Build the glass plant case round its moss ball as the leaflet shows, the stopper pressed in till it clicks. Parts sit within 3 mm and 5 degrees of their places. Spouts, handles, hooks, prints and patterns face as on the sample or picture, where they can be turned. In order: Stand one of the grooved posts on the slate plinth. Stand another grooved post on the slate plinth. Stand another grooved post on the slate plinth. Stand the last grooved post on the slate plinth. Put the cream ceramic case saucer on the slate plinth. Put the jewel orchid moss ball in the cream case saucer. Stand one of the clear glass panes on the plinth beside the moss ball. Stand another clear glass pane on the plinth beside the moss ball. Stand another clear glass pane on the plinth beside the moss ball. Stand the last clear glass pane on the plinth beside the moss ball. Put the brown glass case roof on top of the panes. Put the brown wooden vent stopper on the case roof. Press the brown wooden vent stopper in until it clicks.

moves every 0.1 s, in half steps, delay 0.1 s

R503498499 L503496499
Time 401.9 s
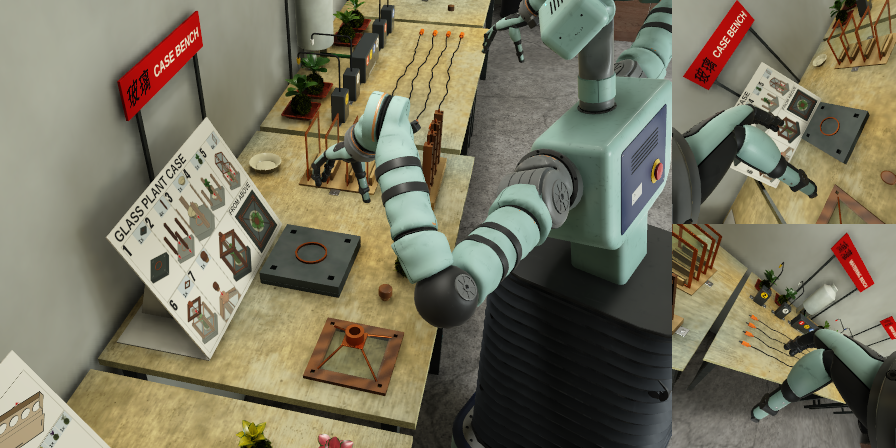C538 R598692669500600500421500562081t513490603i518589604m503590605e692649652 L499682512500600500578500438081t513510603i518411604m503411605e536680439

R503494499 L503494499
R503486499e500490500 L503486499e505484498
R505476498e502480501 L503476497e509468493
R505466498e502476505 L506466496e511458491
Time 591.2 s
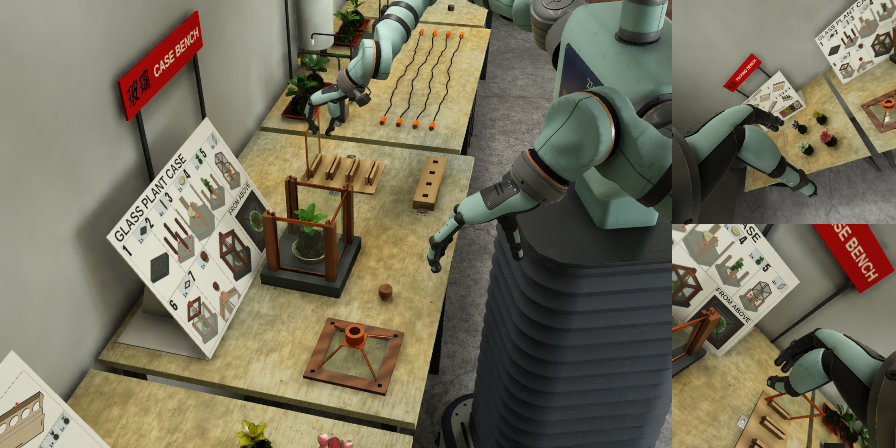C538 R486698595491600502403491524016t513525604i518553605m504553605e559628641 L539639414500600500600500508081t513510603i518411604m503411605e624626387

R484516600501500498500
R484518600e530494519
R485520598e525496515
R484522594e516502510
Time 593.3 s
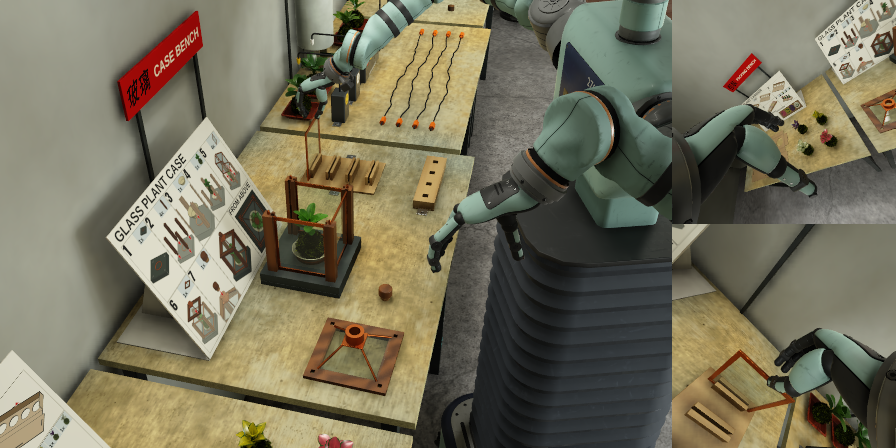C538 R480711633492600502403492524016t513525604i518553605m504553605e566631646 L539639414500600500600500508081t513510603i518411604m503411605e624626387

hold
R502500501
R502506501
R504516501
R504524501
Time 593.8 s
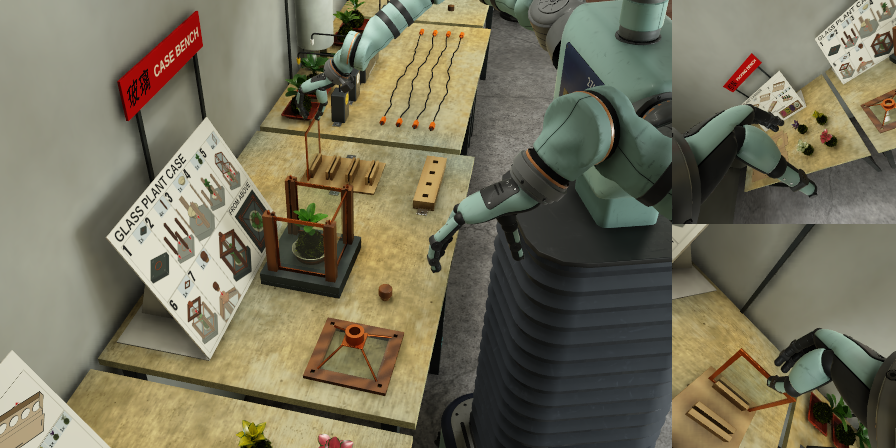C538 R480713633492600502403492524016t513525604i518553605m504553605e566632646 L539639414500600500600500508081t513510603i518411604m503411605e624626387

R503528499
R503526499t500503500i500498500m500497500
R502516501499500502500t500505500i500496500m500495500
R504506501t500505500
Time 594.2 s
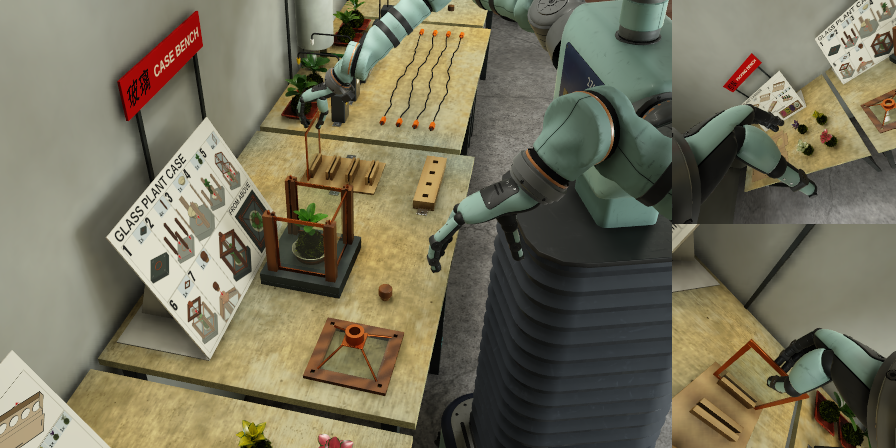C538 R480719633492600502403492524013t513526605i518552605m504552605e565636646 L539639414500600500600500508081t513510603i518411604m503411605e624626387

Rt500505500i500496500m500495500
Rt500505500i500496500m500495500
Rt500505500i500496500m500495500
Rt500505500i500495500m500495500
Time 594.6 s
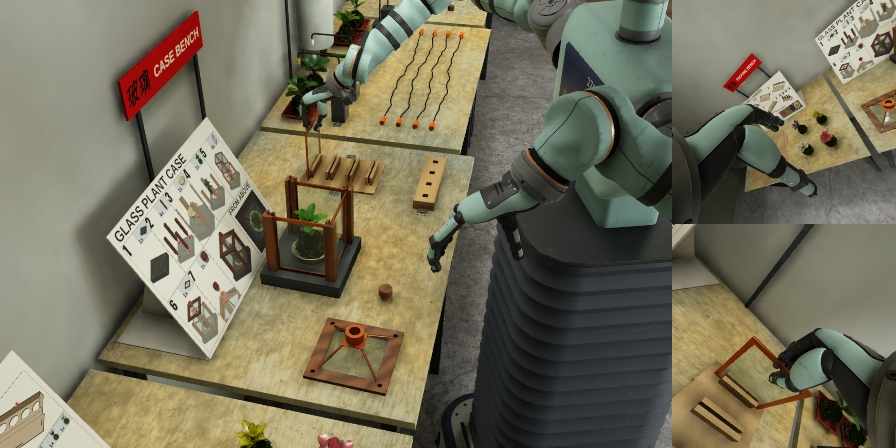C538 R480720633492600502403491524002t513532605i518548605m504546605e565636646 L539639414500600500600500508081t513510603i518411604m503411605e624626387

Rt499500500i500495500m500500499
Rt501510496i499495498m500496498
Rt503528485i498484491m500490494
Rt507542471i497475483m501485491
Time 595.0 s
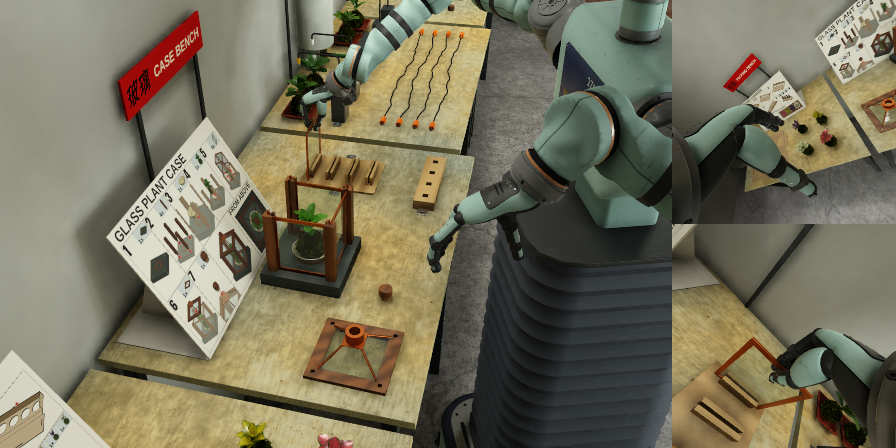C538 R480720633492600502403491524000t513533605i518545605m503545605e565636646 L539639414500600500600500508081t513510603i518411604m503411605e624626387

Rt508543466i498472480m502483489
Rt508542467
hold
hold
R502494501
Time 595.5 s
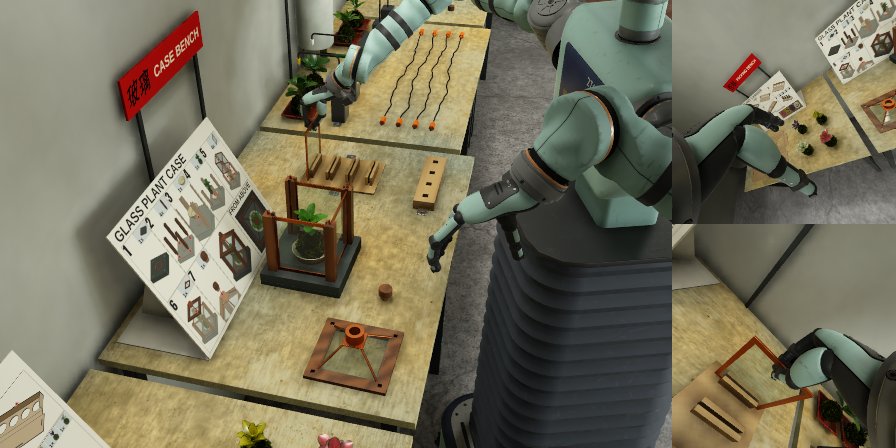C538 R480720633492600502403491524000t513536604i517544605m503545605e565636646 L539639414500600500600500508081t513510603i518411604m503411605e624626387

R502488501
R503476499
R501464498
R501454492
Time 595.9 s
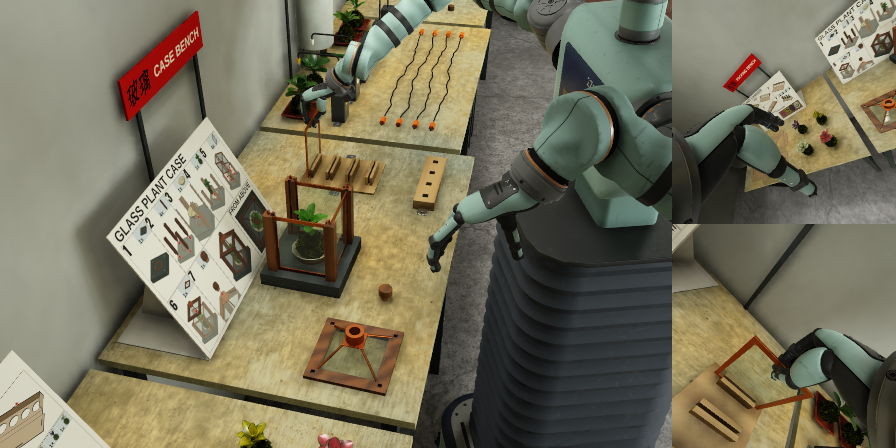C538 R480716633491600502403491524000t513536604i517544605m503545605e566634646 L539639414500600500600500508081t513510603i518411604m503411605e624626387

R501446484
R498436463
R494430445e492468493 Le500500500
R490428431497500501500e487470489
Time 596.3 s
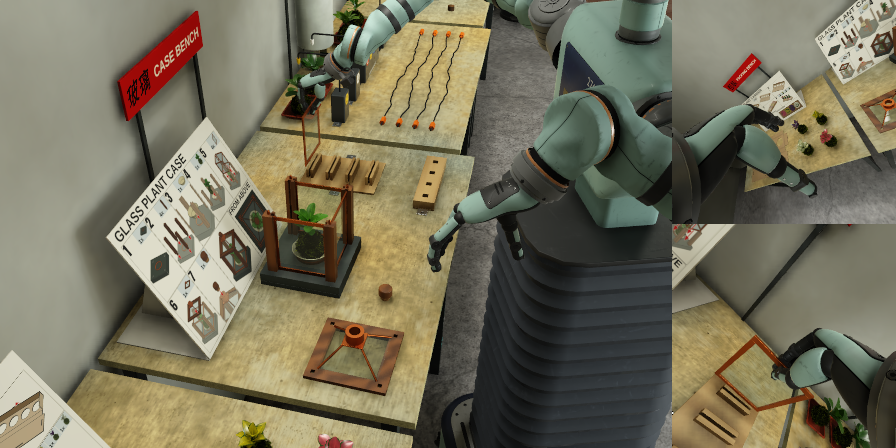C538 R479703625491600502403491525000t513536604i517545605m503544605e566627646 L539639414500600500600500508081t513510603i518411604m503411605e624626387

R490426425
R491424423
R491424423497502501500
R491426423
